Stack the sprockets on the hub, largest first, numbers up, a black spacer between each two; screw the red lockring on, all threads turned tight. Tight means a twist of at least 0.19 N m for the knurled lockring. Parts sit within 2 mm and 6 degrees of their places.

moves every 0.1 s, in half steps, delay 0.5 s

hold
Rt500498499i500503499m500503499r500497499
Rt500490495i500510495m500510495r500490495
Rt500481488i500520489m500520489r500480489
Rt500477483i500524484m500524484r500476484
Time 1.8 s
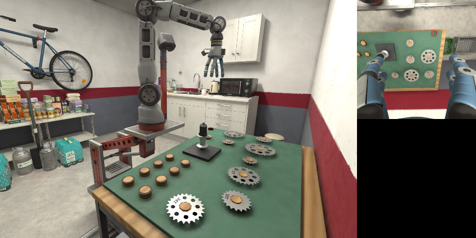C514 R548494483499600500560501580126t518426647i518574647m482574647r482426647e456415483

Rt500482485i500520486m500520486r500480486
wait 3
R499502497
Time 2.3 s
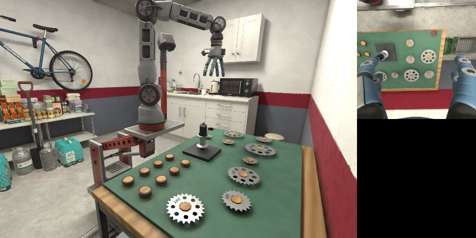C514 R548494484499600500560501580126t518413639i518586640m482586640r482414640e456415483

R497508489t500504503i500496502m500496502r500504502
R494516478t500507507i500492505m500492505r500508505
R492528463t500510509i500489507m500489507r500511507
R490538450t500511509i500489507m500489507r500511507
R487550436t500512508i500489507m500489507r500511507
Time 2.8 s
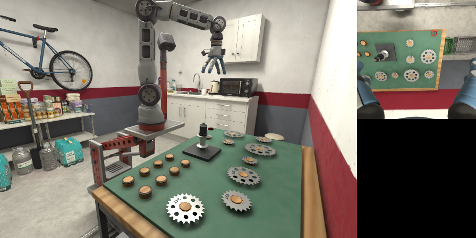C514 R548494484499600500560501580126t518399627i518602629m482602629r482398629e456415483

R482558424t500507504
R479566413t500505503i500494504m500494504r500506504
R480568409t500503502i500495503m500495503r500505503
R479570406498500499500i500496503m500496503r500504503
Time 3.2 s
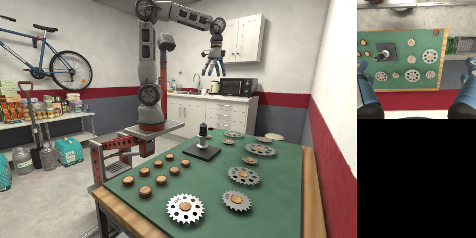C514 R547497479499600500560500580126t518405633i518595633m482595633r482405633e456415483

R478570408t500502502i500497502m500497502r500503502
R478570408i500495502m500495502r500505502
R480570409t500512505i500480507m500480507r500520507
R480568412t500501500i500500501m500500501r500500501
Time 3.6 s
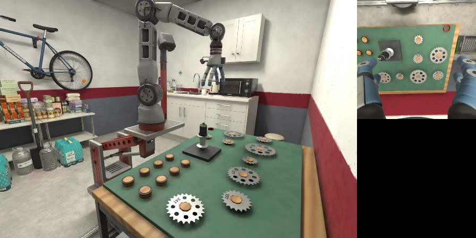C514 R544508465499600501560500580126t518416640i518585640m482585640r482415640e457415483

R484562418t500507503i500491504m500491504r500509504
R484552430t500496499i500508497m500508497r500492497
R487544443t500496499i500506497m500506497r500494497
R490532459
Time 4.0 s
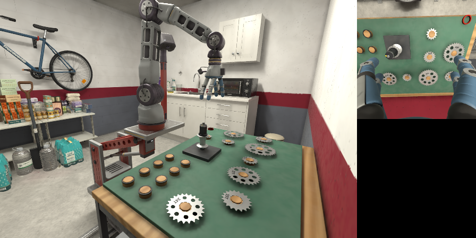C514 R540522446500600501560499580126t518419643i518580643m482580643r482420643e464416480

R494522471
R498510485
hold
R500500500
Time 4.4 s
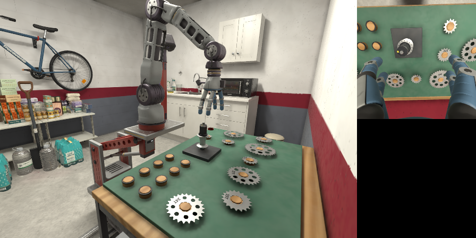C514 R536535430500600501560499580126t518425645i518572647m482572647r482428647e473417472

hold
R502500501
R511498502
R524498503
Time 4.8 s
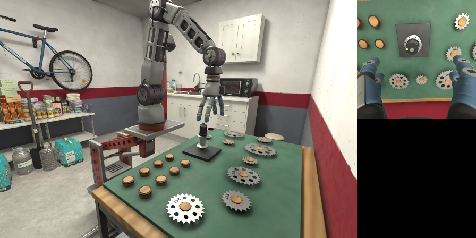C514 R535540423500600501560500580126t518420644i518580643m482580643r482420643e477418468

R542504504
R557514506
R570526507
R583534510
R594542510
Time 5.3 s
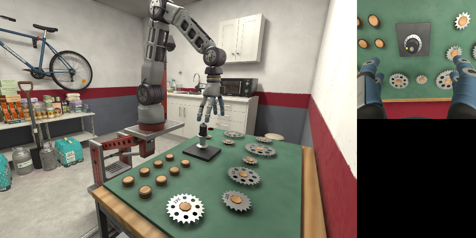C514 R535540423500600500560500580126t518420644i518580643m482580643r482420643e477418467

R599546510
R599550510
R598550512
R598554512
